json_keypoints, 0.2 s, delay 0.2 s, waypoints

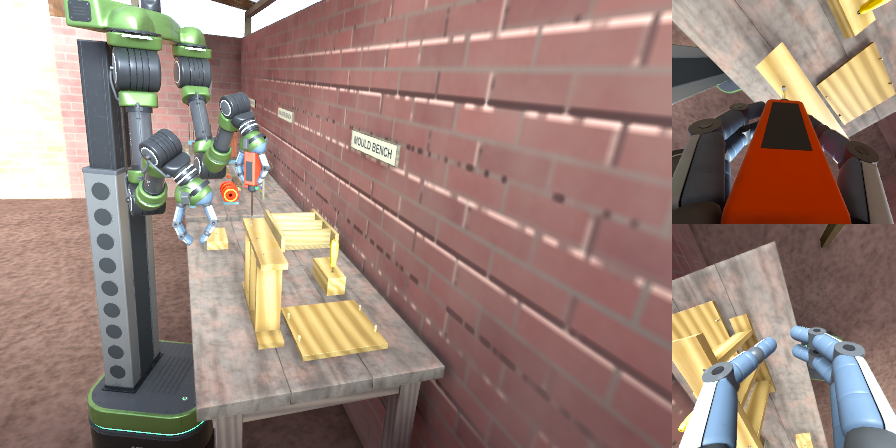R 348 -503 341, 6 -11 -99, -98 -19 -4, 16, tips 0 -17 146, 12 16 147, -12 16 147. L 411 -156 426, 0 1 -100, 92 -39 0, 35, tips 0 26 144, 12 -26 146, -12 -26 146. Base. Camera 720 -1508 745, -2 95 -31, 100 5 8
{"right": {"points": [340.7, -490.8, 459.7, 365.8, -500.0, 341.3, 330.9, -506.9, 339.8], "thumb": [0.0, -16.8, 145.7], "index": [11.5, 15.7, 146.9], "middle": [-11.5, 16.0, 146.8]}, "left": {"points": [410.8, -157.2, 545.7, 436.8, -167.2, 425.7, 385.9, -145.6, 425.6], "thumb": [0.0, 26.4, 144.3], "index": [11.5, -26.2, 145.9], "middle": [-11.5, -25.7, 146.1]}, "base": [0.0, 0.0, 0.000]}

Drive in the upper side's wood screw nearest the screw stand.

{"right": {"points": [340.4, -491.3, 459.9, 365.3, -500.5, 341.6, 330.9, -507.4, 340.1], "thumb": [0.0, -17.1, 145.8], "index": [11.5, 15.1, 146.9], "middle": [-11.5, 16.4, 146.9]}, "left": {"points": [411.7, -158.3, 545.0, 430.1, -164.8, 424.8, 392.6, -148.9, 425.1], "thumb": [0.0, -7.2, 128.6], "index": [11.5, 0.2, 136.8], "middle": [-11.5, 1.8, 135.6]}, "base": [0.1, 0.1, 0.000]}
